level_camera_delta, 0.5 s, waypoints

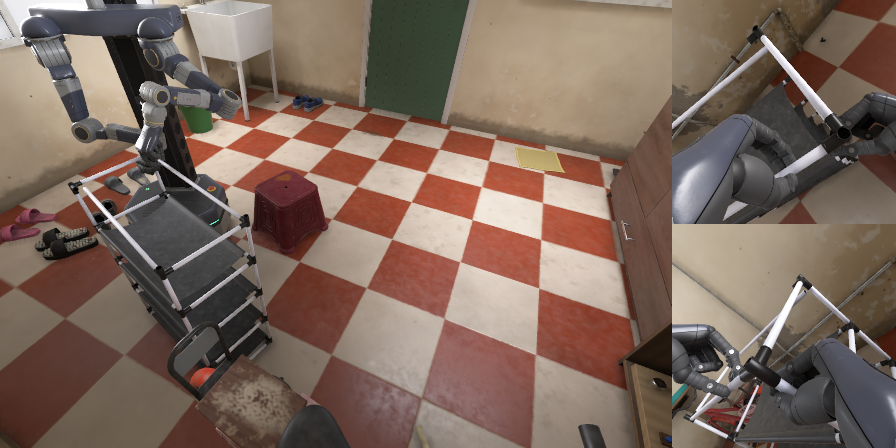R -682 699 1095, 77 2 -64, -64 1 -77, 0, tips 15 46 122, 24 49 125, 5 43 120, -10 43 56, -22 41 51. L -634 645 1053, 15 97 21, 63 -25 73, 7, tips 15 -36 124, 23 -58 125, 6 -58 125, -10 -43 56, -22 -42 51. Base. Camera 1392, 1 67 74, 100 -1 0

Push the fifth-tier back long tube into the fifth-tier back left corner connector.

R499500500500499500500t504524488i492475486m500493495r500500500l500500500 L502502501501500501493t502477491i499510496m500512494r500500500l501500500 B500500500
